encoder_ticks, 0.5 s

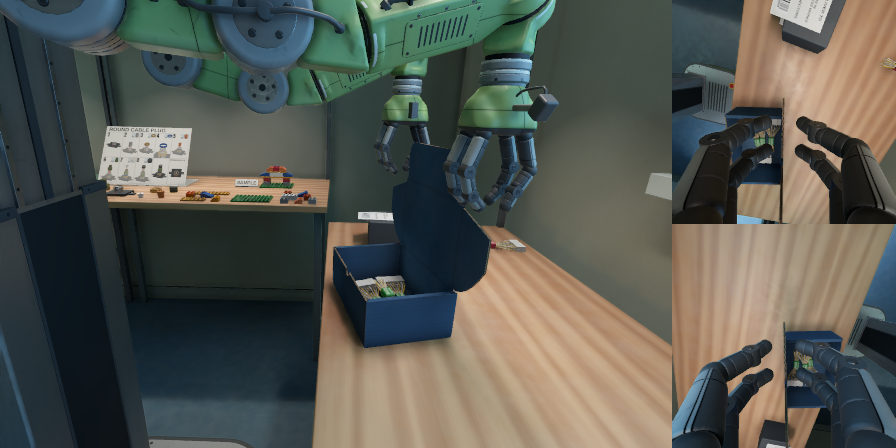R joints -15 24 48 34 129 136 -50, 606 -57 253, 0 0 -100, -97 -24 0, 25, tips 19 -21 147, 18 21 147, -18 21 147, -18 -21 146. L joints 5 -1 63 53 66 -155 -105, 533 241 253, 0 0 -100, 97 24 0, 26, tips 18 21 146, 18 -21 146, -18 -21 147, -18 21 147. Torso joints 815. Base. Camera 401 -553 367, -1 95 -30, 100 2 2
1877,2326,2599,2433,3513,3596,1479,25,19,-21,147,18,21,147,-18,21,147,-18,-21,146,2109,2036,2767,2656,2802,281,850,26,18,21,146,18,-21,146,-18,-21,147,-18,21,147,815,0,0,2048

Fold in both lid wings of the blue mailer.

1877,2324,2599,2435,3514,3594,1481,25,19,-21,147,18,21,147,-18,20,147,-18,-21,146,2108,2037,2765,2656,2801,282,850,26,18,21,146,18,-22,147,-18,-20,147,-18,22,146,815,0,0,2048
